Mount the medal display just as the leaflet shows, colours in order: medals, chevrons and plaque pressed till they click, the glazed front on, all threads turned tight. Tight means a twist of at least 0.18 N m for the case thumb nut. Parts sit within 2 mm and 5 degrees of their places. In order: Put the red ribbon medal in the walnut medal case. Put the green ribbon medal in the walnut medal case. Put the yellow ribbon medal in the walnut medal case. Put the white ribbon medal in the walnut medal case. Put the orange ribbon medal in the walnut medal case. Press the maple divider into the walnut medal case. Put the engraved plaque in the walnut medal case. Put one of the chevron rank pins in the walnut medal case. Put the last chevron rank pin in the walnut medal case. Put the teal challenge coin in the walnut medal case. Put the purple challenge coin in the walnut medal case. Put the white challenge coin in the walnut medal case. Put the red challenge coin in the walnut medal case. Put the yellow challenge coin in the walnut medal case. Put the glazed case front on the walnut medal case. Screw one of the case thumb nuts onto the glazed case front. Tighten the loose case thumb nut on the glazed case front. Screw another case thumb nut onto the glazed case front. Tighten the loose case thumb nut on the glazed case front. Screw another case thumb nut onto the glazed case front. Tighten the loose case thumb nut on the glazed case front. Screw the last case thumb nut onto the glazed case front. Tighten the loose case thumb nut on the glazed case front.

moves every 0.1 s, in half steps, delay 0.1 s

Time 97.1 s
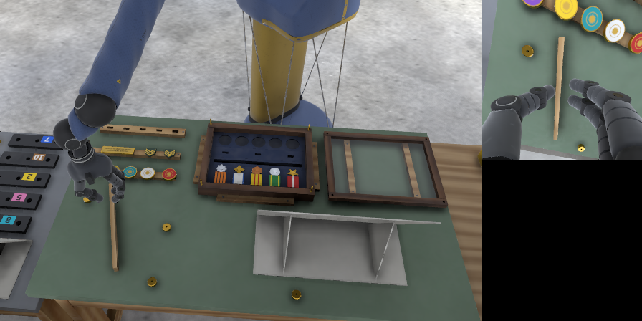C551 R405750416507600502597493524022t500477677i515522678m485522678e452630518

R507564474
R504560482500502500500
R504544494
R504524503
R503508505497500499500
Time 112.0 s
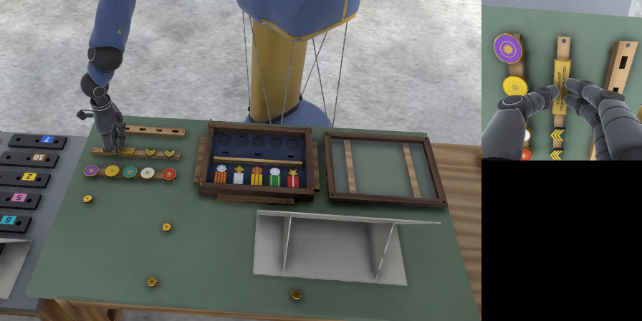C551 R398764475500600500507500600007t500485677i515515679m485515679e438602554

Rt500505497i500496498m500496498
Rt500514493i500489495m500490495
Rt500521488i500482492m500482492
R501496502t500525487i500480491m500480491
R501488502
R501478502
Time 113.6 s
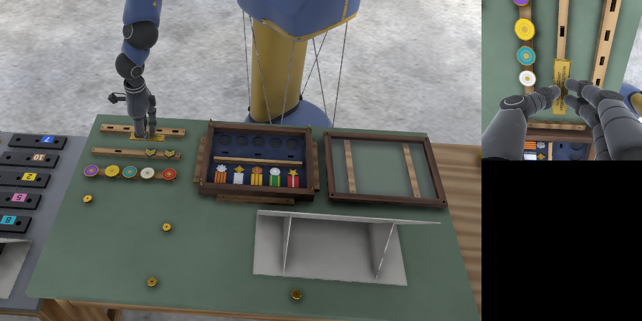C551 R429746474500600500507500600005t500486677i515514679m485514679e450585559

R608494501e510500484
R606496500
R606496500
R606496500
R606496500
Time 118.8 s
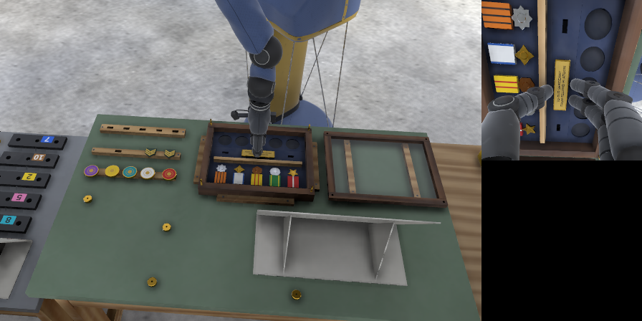C551 R515758472500600500507500600027t500474677i515523678m485523678e463596532

R448438504500526500500t500502500
R423448503500548500500
R406472505500556500500
R399490505501558502500
R399496505501558502500e463512533
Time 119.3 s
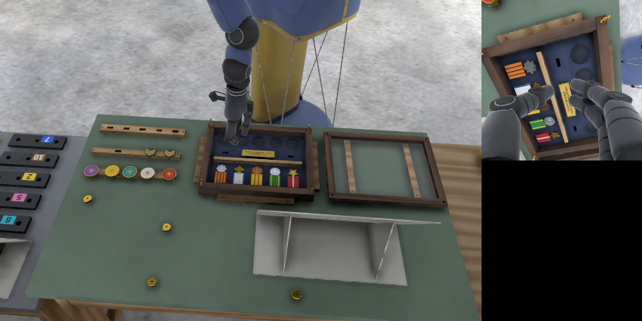C551 R496746472501600500541500591025t500475677i515523678m485523678e454590547

R399496505501558502500e466510531
R399494505501558502500
R400496506501556502500
R397498505499556503500
R399500505499558503500
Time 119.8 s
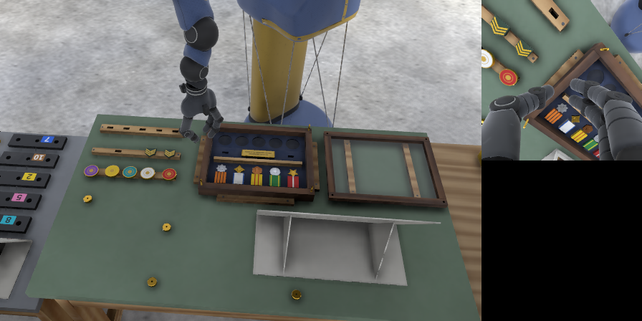C551 R467746473501600500583499556025t500475677i515523678m485523678e443593559

R403510505501558502500
R409524506501558502500
R433540505499558503500
R460548505499552503500
R481540503501532502500e485536479
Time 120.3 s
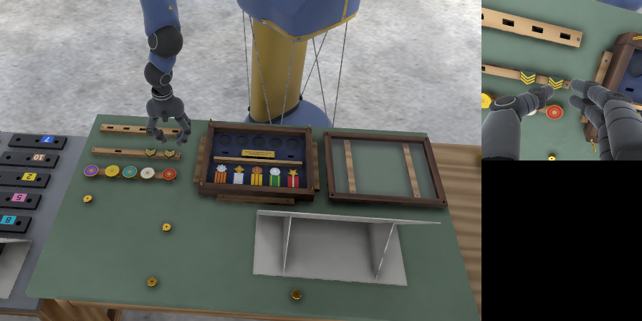C551 R444753474501600500600499503025t500475677i515523678m485523678e433600564

R495528503
R502512504
hold
hold
hold
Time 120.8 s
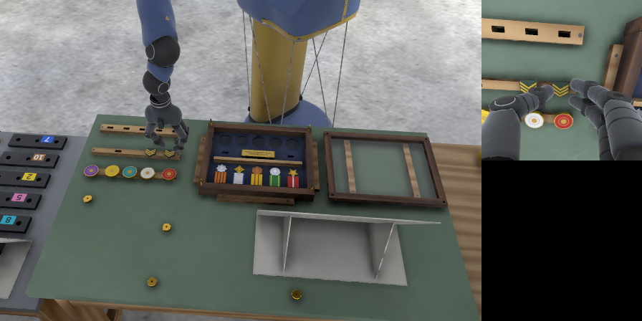C551 R443759474501600500600499494025t500475677i515523678m485523678e431605562

R498514496
R499530494
R500530496498502501500
R500518500
R502506504
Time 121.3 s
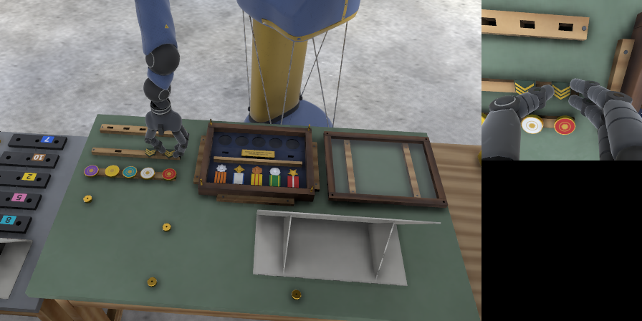C551 R442765472500600500600500493025t500476677i515523678m485523678e430609559

hold
hold
hold
R502494504
R503486505
R500486504500500500500
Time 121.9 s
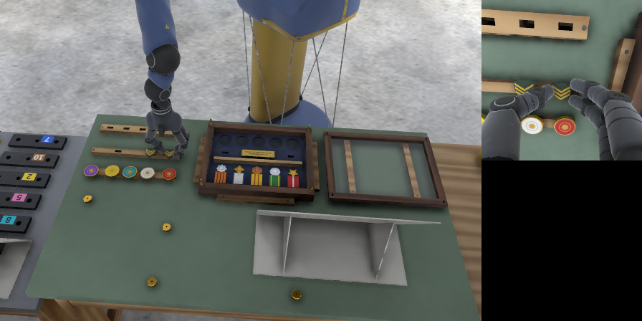C551 R442765473500600500600500493026t500475677i515523678m485523678e430609559

hold
hold
hold
R502500504t500505500i500496500m500496500
Ri500495500
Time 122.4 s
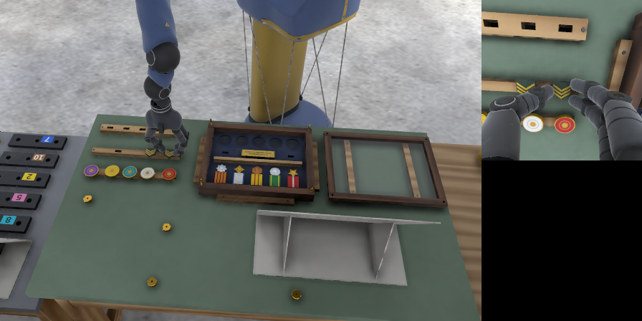C551 R442763473500600500600500493025t500476677i515523678m485523678e430608560

Rt500505500i500495500m500496500
Rt500505500i500495500m500495500
Rt500505500i500495500
Rt500505500i500495500m500495500
Rt500509496i500493497m500494497
Rt500517492i500487494m500488495
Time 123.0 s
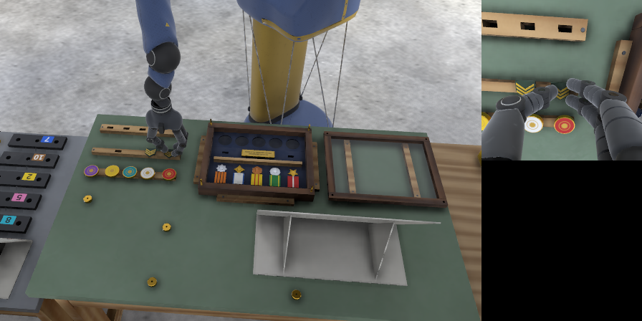C551 R442764473500600500600500493013t500482678i515517679m485518679e430608560

Rt500525487i500481491m500482492
hold
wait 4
R501488502
R502478504
R505458504
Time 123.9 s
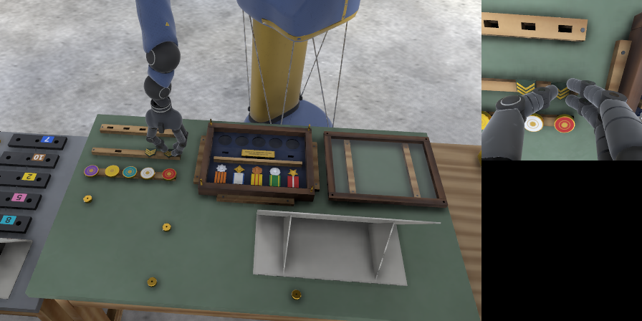C551 R442762473500600500600500493013t500482677i515518679m485518678e430608560

R513442503
R537430501
R561432500
R580450499
R595476501
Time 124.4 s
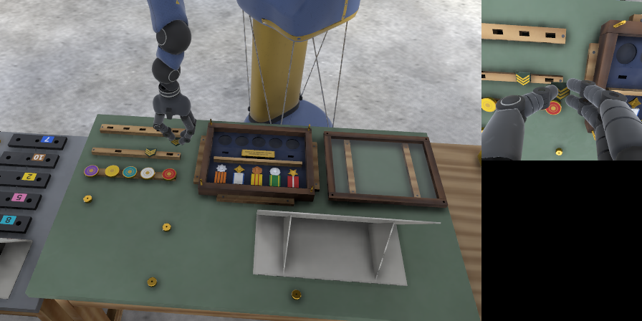C551 R452747473499600499600500493013t500482677i515518679m485518678e433600565

R601492500e513510464
R603498499
R601498500
R601496500
R600496503
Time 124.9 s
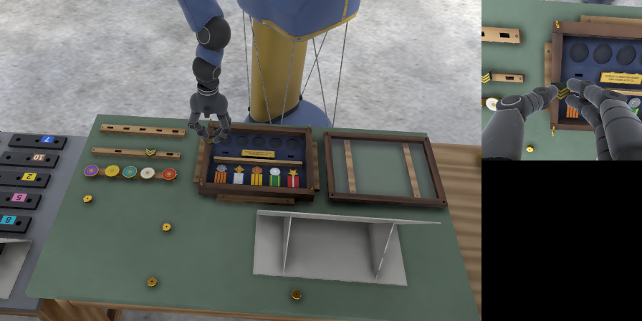C551 R480745472499600500600501493013t500482677i515518679m485518678e437601557

R602498502e519522450
R602498502e525522444
R601498500e525522444
R601496500e530520444
R601496500e536516443
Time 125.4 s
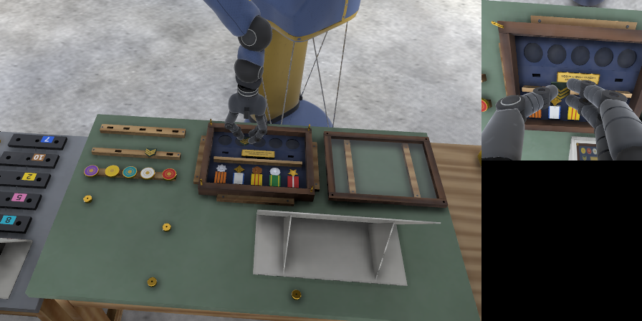C551 R508746471499600500600501493013t500482677i515518679m485518678e443605543

R602498502e542512442
R600500503e545514443
R593512502e540528441
R585524499501500497500e544528441
R564538501
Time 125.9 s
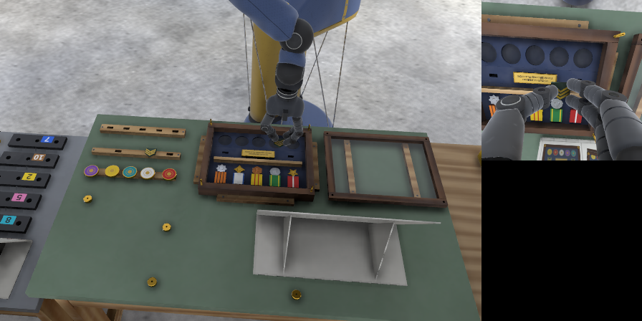C551 R536748471499600500600501493013t500482677i515518679m485518678e457608527

R541548501
R521542502
R506528504
R502512504
R499502503
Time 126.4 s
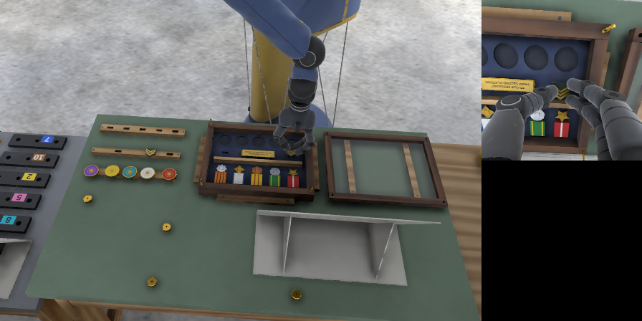C551 R544759470499600500600501493013t500482677i515518679m485518678e465612517

hold
hold
R503504501500502500500
R504510500500504500500
R503510501
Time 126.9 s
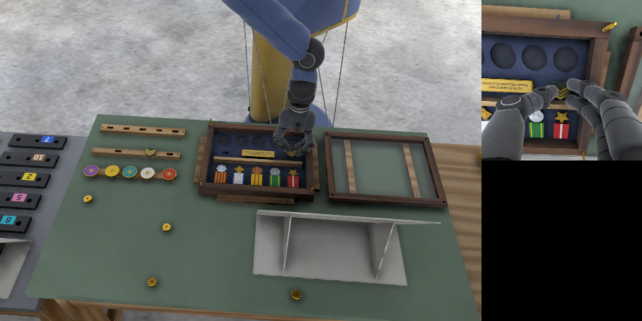C551 R544760470500600500600500492013t500482677i515518679m485518678e465613517

R501506502
R499508503
R499512503
hold
R501508502
